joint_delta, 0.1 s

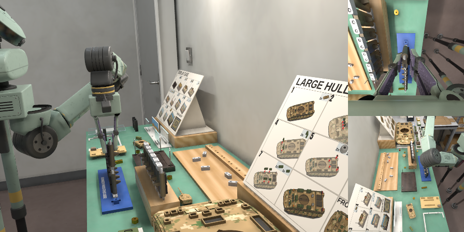R joints -33 115 56 125 50 100 -13, 455 -198 993, 1 1 -100, -100 1 -1, 18. Torso joints 565. Base. Camera 412 -1143 1275, 24 95 -22, 96 -26 -6

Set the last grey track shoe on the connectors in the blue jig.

R500471545547543460488482 B500500500
